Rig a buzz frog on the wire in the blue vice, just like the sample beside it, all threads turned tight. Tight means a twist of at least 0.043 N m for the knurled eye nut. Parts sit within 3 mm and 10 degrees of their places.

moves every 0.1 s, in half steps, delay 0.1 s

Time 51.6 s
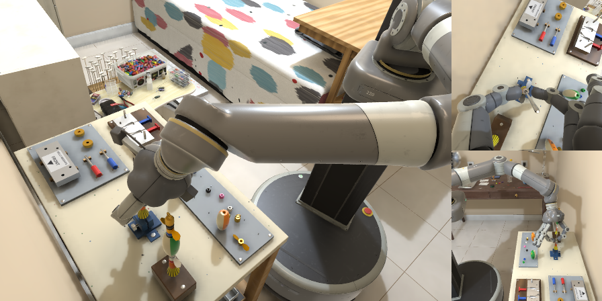C546 R465629345457587526546496589016t500479658i530617663m500519660r470617663e592555330

R528474491500490500500r500506495
R539488496500476500500i500504497
R539498502500468500500r500502498
R532502506499466498500e534452506
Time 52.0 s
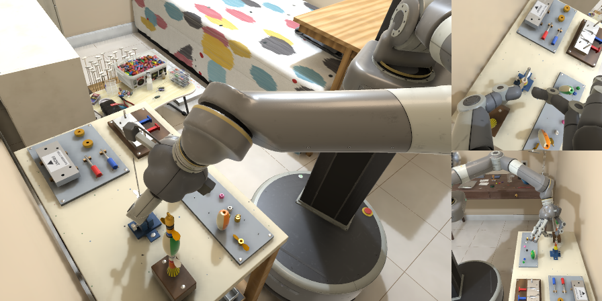C546 R472625344454587520535497594017t500479658i530624657m500519660r470623658e599549329

R527504510499464498500t500501500
R525506511500464500500
R525506511500464500500
R526506508502464499500
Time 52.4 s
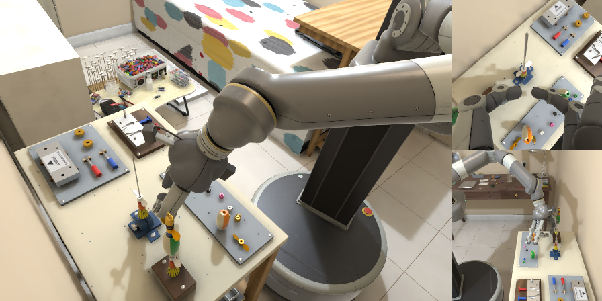C546 R478626345451587506507497600016t500479658i530625657m500519660r470624657e605536332

R524506509502464499500
R525504511499464498500
R525504511499464498500
R524504509499464498500e482454527
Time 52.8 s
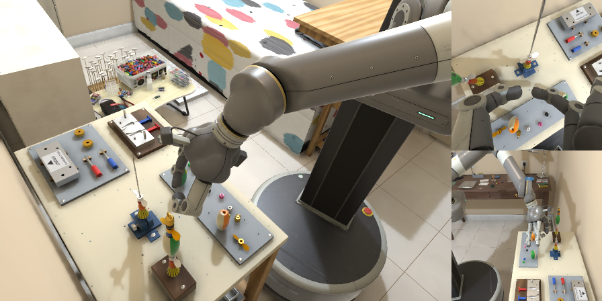C546 R483628347451587493479496598016t500480658i530625657m500519660r470624657e603521338

R524506509499462498500
R526506508500462500500
R525506511500464500500
R525506511501464497500
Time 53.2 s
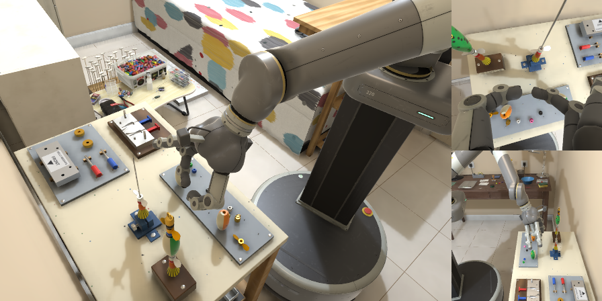C546 R489629349455587480453496588016t500480658i530625657m500519660r470624657e599512344

R524506509501462497500
R524504509500462500500
R526504508500464500500
R526506508499464498500
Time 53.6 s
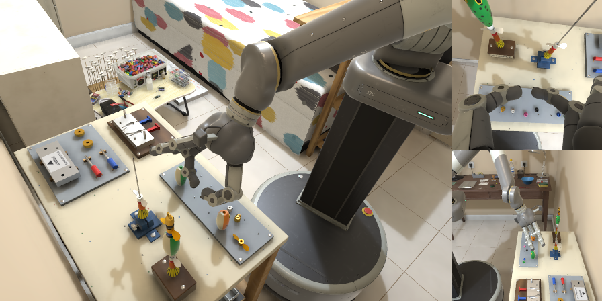C546 R495630350463587468430496571016t500480658i530625657m500519660r470624657e593507348

R525506511499464498500
R523506511501462497500
R524506509501462497500
R524506509500464500500
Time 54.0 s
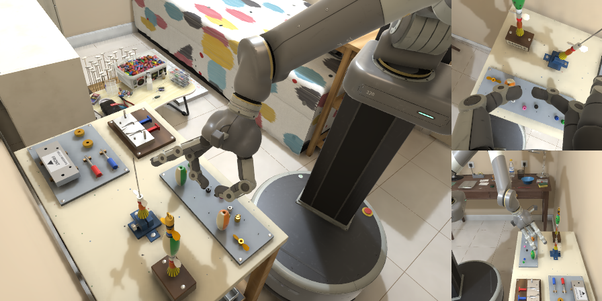C546 R500631352474588460412496548016t500480658i530625657m500519660r470624657e587504353

R527506510500464500500
R527504510501464497500
R524506509501464497500e471498516
R524508509499464498500e473502513
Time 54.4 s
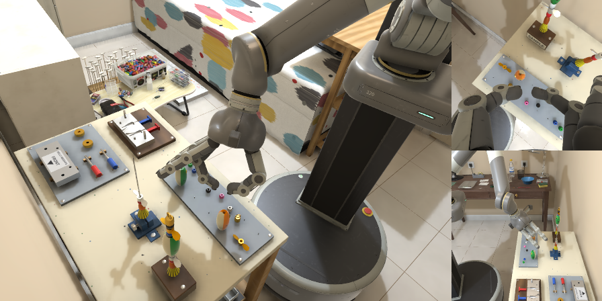C546 R507633354486588454402496522016t500480658i530625657m500519660r470624657e580501358

R523528507500466500500
R520552508500470500500
R512560504499480498500
R505552503
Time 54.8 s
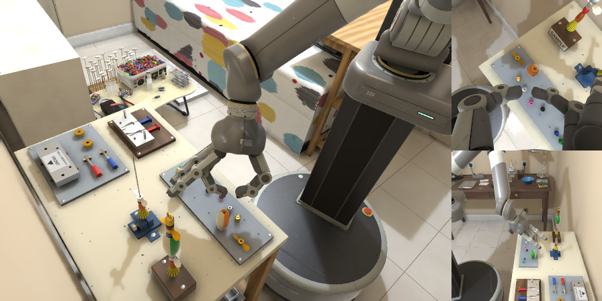C546 R512641356498588453400496497016t500480658i530625657m500519660r470624657e573505359

R501536502
R500518500
R500506500
hold
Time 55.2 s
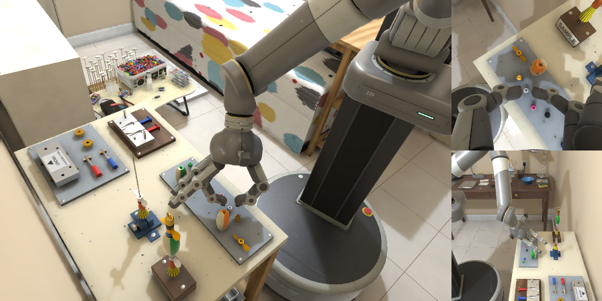C546 R512648356499588452400497496016t500480658i530625657m500519660r470624657e567511357

R500500500
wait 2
R503512501
R503528501t500501500m500498500
R502528499t500505500m500495500
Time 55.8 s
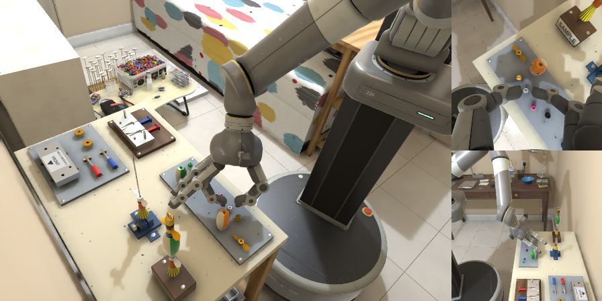C546 R512649356499588452400497496016t500480658i530625657m500519660r470624657e567512357

R502516499
Rm500495500
Rt500504500m500495500
Rt500503500m500495500
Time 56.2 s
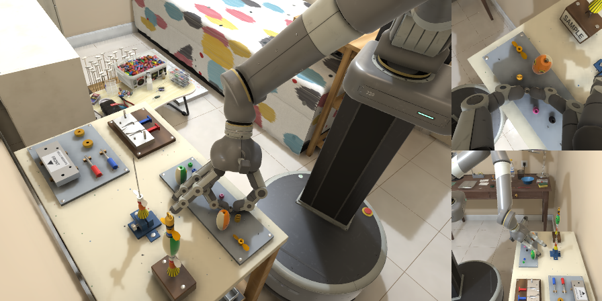C546 R512653356499588452400497496008t500484658i530625657m500514660r470624657e565515356

Rt500499500m500499500
Rt500500499i500499501m500497498r500499501
R500498500t500501498i500495504m500496497r500494505
R500494500t500503499i500493506r500493506
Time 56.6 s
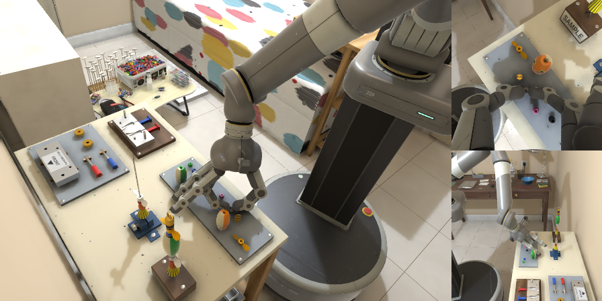C546 R512653356499588452400497496005t500484658i530625657m500513661r470624657e565515356

R500488500t500503499i500493506m500496498r500492506
R500484500i500492506m500495498r500492506
R493470498502504499500t500503498i500492506r500492506
R484452495502510499500m500496498r500492505e528472503
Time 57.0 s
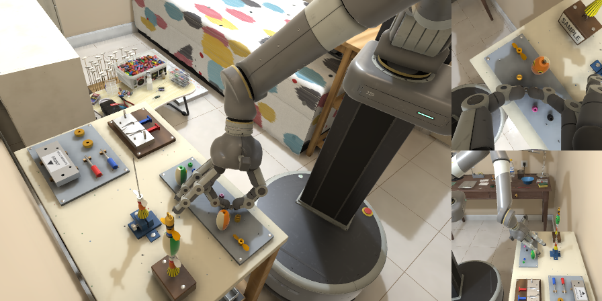C546 R512650356499588452400497496005t500484658i530617664m500512660r470617663e566513356

R468434492500520500500i500495503m500496498r500493505e535466505
R454424490500528500500i500496503m500495497r500493505
R445418487500532500500t500503498i500495503r500494504
R442418485500532500500t500504498i500494504m500494497r500492505
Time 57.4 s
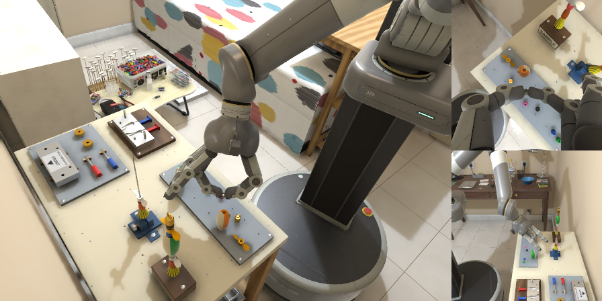C546 R505637354492588454401497511004t500484658i530610669m500512660r470608669e574505358

R442420483500534500500m500493497r500493504
R441420486501534502500t500505497i500495503m500493496r500493504e540486495
R441420486501534502500e537494490
R442420483498534501500r500496502e532498489
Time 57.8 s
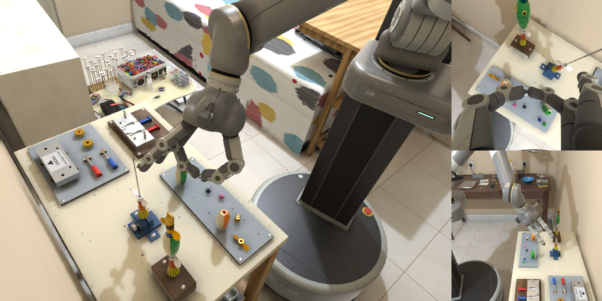C546 R492618351481588458407497536004t500485658i530604672m500511660r470600674e582500359

R442426483498536501500i500498501
R441432486500536500500
R442446485501534502500
R444466485501532502500i500498501r500498500
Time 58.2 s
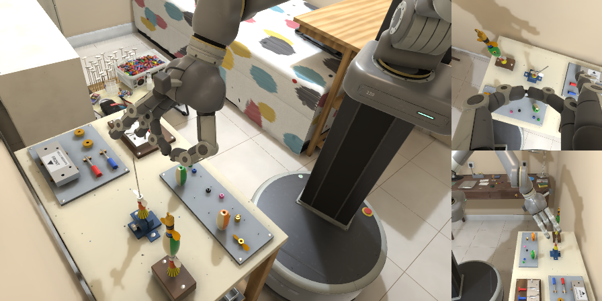C546 R478601348470588464420497560004t500485658i530601674m500511660r470597676e588501356

R454482488500526500500
R468492492498518501500
R482500497499512503500
R492502501t500503498i500498500m500495497r500500501
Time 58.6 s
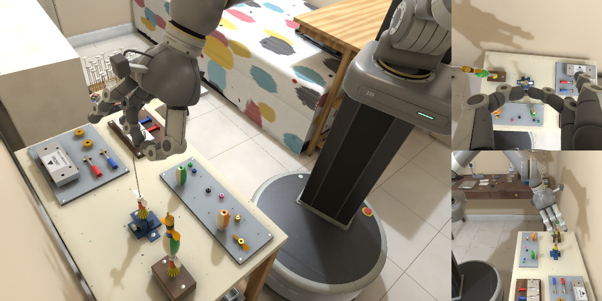C546 R468596346464588471433497574004t500485658i530600675m500511660r470595676e587507351

R495504497t500502499i500500499m500497499r500502499
R498506501i500502498r500506497
R501504502500502500500i500506497r500508496
R502500499i500506497m500497498r500509496
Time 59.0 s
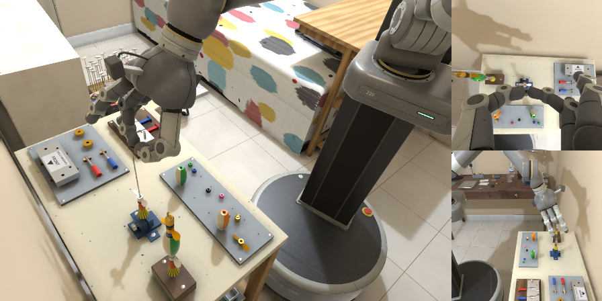C546 R467597346462588472435496576004t500485658i530599674m500511660r470596675e586508350

R500500500500500500500t500502499i500505497m500497498r500506497
Rt500500501i500510494m500500501r500510494
R500500500t500504501i500521485m500498501r500520485
hold
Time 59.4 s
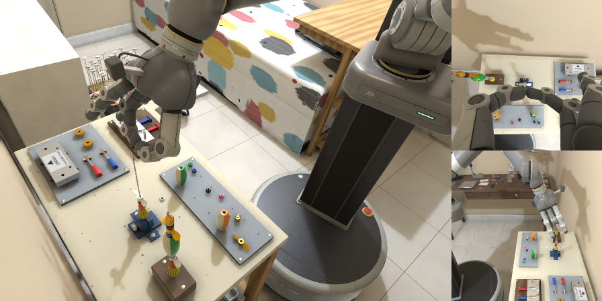C546 R467597346462588472436497576000t500486657i530606670m500508659r470606671e587508349

Rt500505500i500512490
Rt500501499i500503497m500497499r500504497
Rt500501498i500496503m500496498r500496503
Ri500494505r500494505
